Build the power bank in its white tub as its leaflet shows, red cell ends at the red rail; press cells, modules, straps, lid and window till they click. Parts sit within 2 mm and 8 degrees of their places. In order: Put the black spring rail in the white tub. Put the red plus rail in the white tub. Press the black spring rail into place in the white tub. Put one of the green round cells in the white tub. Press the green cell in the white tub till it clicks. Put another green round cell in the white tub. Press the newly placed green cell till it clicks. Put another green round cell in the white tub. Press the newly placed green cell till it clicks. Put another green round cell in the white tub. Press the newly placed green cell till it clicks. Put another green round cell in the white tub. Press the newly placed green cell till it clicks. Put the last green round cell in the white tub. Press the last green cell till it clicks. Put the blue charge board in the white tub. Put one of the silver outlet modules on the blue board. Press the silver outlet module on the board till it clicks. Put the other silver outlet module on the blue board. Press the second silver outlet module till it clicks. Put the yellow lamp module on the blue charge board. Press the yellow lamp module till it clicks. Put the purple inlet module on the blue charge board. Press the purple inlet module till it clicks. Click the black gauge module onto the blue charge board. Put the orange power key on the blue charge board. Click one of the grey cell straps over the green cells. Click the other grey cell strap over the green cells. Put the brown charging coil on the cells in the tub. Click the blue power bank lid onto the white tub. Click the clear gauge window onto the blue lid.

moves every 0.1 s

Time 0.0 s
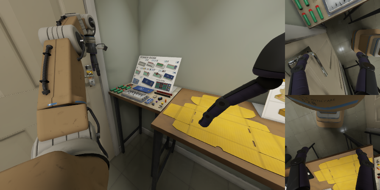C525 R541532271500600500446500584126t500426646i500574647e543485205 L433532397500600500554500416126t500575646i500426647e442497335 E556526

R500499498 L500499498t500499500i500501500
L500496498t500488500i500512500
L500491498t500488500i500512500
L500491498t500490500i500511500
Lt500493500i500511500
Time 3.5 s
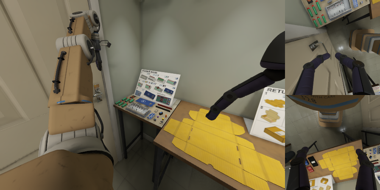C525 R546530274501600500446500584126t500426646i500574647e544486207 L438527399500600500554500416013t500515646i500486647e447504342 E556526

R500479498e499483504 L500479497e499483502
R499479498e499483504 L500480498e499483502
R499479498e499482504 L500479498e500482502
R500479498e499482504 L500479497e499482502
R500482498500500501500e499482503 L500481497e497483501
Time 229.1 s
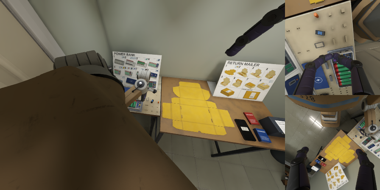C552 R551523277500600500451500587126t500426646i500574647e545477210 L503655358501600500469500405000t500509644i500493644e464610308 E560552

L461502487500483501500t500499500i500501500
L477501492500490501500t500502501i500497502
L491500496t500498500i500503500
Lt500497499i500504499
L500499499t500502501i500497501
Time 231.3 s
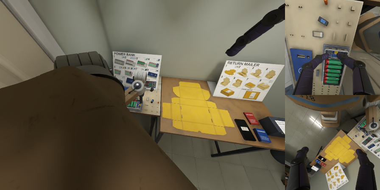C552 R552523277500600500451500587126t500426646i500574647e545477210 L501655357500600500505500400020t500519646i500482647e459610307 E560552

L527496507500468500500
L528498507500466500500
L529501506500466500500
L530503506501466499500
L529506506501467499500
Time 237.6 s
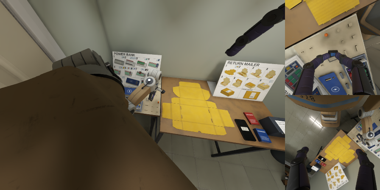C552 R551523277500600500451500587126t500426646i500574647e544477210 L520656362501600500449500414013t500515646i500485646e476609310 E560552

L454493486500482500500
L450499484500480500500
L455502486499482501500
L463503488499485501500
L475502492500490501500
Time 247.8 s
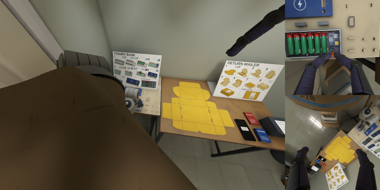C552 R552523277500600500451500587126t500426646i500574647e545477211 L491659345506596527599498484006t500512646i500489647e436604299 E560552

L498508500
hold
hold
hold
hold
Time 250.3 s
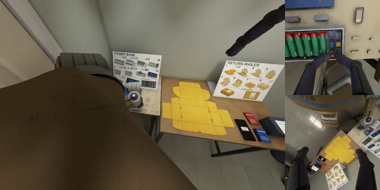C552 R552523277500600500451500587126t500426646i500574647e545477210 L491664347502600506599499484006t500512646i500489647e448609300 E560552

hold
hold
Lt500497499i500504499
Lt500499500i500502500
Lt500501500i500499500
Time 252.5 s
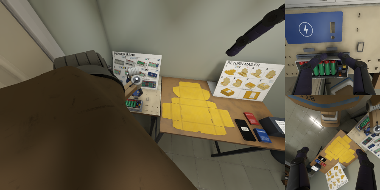C552 R552523277500600500451500587126t500426646i500574647e544477210 L489660372501600499599499483028t500522646i500478647e461608316 E560552

L499498505
hold
hold
hold
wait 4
L499501499
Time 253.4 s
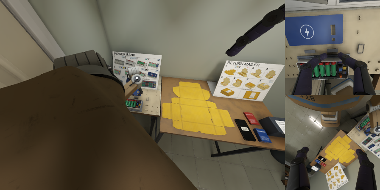C552 R552523277500600500451500587126t500426646i500574647e545477210 L489660373501600500599499483028t500522646i500478647e462608317 E560552

L499505499
L499508498
L499511498
L499512499
L500511499
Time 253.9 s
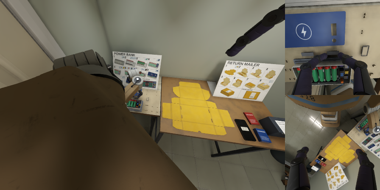C552 R552523277500600500451500587126t500426646i500574647e545477210 L488665373501600500599499483028t500522646i500478647e467609314 E560552

L500506498
hold
hold
Lt500495500i500505500
hold
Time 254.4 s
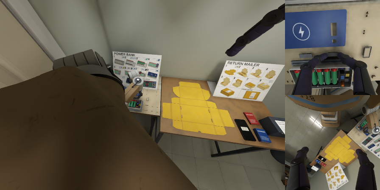C552 R552523277500600500451500587126t500426646i500574647e544477210 L488667373501600500599499483026t500521646i500479647e469609313 E560552

Lt500495500i500501500
Lt500496499i500507498
Lt500493498i500513496
Lt500492497i500514495
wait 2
L499496499
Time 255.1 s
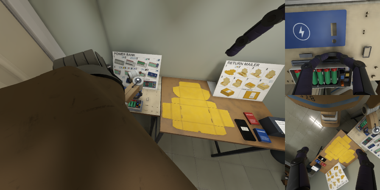C552 R552523277500600500451500587126t500426646i500574647e544477210 L488667373501600500599499483020t500518646i500481646e468609314 E560552

L499491499
L499483499
L499478496
L495481482
L491488468
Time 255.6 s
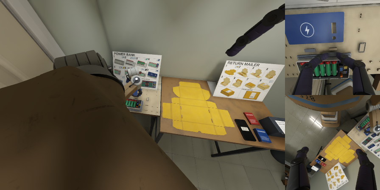C552 R552523277500600500451500587126t500426646i500574647e544477210 L487660370501600501599500483020t500518646i500481646e459608314 E560552

L490495465
L491499468e478499484
L494500477499499500500
L496500487
L498500494
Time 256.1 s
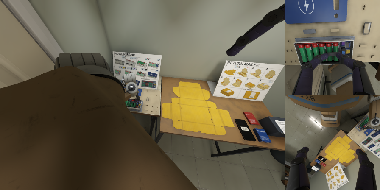C552 R552523277500600500451500587126t500426646i500574647e545477210 L483659356501600500599499484020t500518646i500481646e448608307 E560552

L499499497
hold
hold
hold
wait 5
L499500499
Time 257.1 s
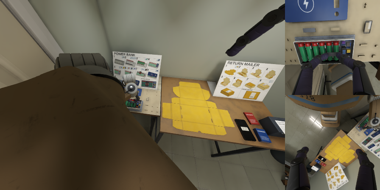C552 R552523277500600500451500587126t500426646i500574647e545477210 L483659356501600500599499484020t500518646i500481646e448608307 E560552

L499502499500500501500
L500504499
L500506499
L500507499
L500506498
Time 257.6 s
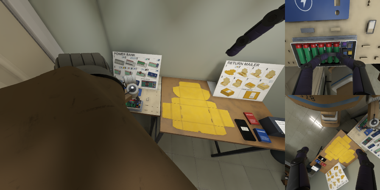C552 R552523277500600500451500587126t500426646i500574647e545477210 L483662356500600500599500484021t500518646i500481646e451609306 E560552

L499507498
L499509499
L499509499
hold
hold
L499506499t500493498i500513497
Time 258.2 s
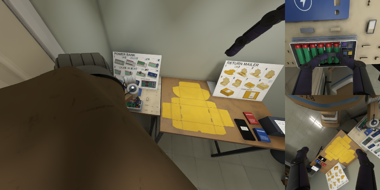C551 R552523277500600500451500587126t500426646i500574647e545478212 L483663357500600500599500484021t500518645i500480645e452609306 E560552

L499503499t500496499i500509499
L499500499t500501500i500503500
L499497499t500504501i500498501
L499493499t500505501i500496501
L500491498
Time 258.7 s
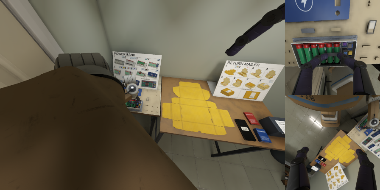C552 R552523277500600500451500587126t500426646i500574647e545477210 L483662356500600500599500484025t500521646i500480646e450609306 E560552

L500492497500501500500t500502500i500498500
hold
hold
hold
hold
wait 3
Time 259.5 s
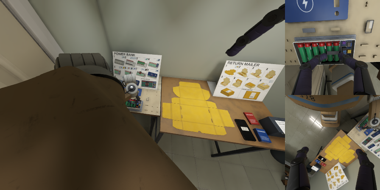C552 R552523277500600500451500587126t500426646i500574647e545477210 L483660356500600499599500483029t500523646i500478646e449608307 E560552

L496498504
L491496510
L484495519500501500500
L478495528
L475497533501502500500
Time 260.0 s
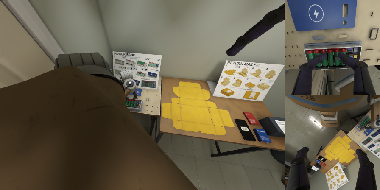C552 R552523277500600500451500587126t500426646i500574647e545477210 L477659365500600499598500482029t500523646i500478646e451608310 E560552

L476499532
L483501522501501500500
L489500512501501500500
L494499505
hold
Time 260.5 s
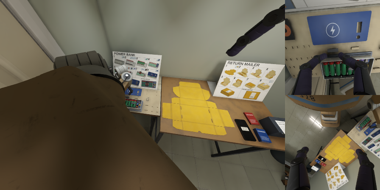C552 R552523277500600500451500587126t500426646i500574647e545477210 L469660376501600500598499480029t500523646i500478646e457608316 E560552

hold
hold
hold
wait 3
L500501498500499500500
L500504498
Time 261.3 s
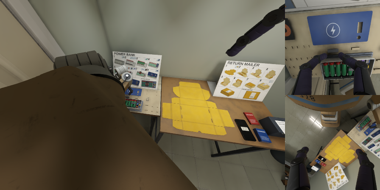C552 R552523277500600500451500587126t500426646i500574647e545477210 L469661376501600500598499481029t500523646i500478646e457608315 E560552

L500508498500498500500
L500511498500497500500
L500512499
L500511499
L500506499
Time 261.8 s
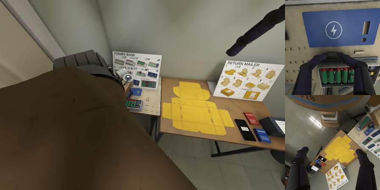C552 R552523277500600500451500587126t500426646i500574647e545477210 L469667376501600499599499484029t500523646i500478646e463609314 E560552

L500501498
hold
Lt500495500
hold
Lt500495500
Lt500498499i500503499
Lt500495498i500508498
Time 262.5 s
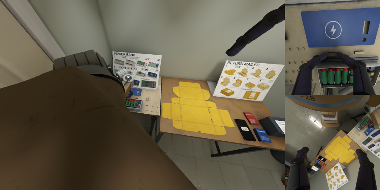C552 R552523277500600500451500587126t500426646i500574647e544477210 L469667376501600500599499483026t500521646i500478646e464609314 E560552

Lt500493497i500511497
Lt500493497i500510497
Lt500494498i500509497
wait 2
L499496499
L499491499
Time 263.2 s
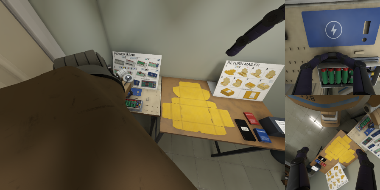C552 R552523277500600500451500587126t500426646i500574647e545477210 L469667376501600500599499483021t500518645i500481645e463609314 E560552

L500483499
L499478495
L492481482
L487488470
L486495466
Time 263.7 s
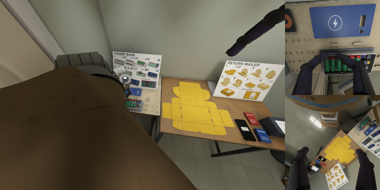C552 R552523277500600500451500587126t500426646i500574647e545477210 L466659369500600500599500483021t500518645i500481645e451608310 E560552

L487500469e484500477
L490501478
L494500487
hold
L499499497
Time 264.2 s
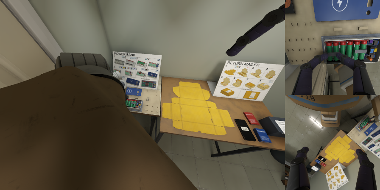C552 R552523277500600500451500587126t500426646i500574647e545477210 L461659360501600500599499483021t500518645i500481645e446608302 E560552

hold
hold
hold
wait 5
L500500499500499500500
L500502500500498501500
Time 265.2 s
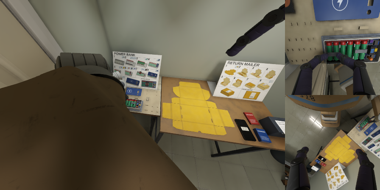C552 R552523277500600500451500587126t500426646i500574647e545477210 L461659360500600500599499484021t500518645i500481645e446608302 E560552

L500504500
L500506499
L500507498
L500506498
L500507498
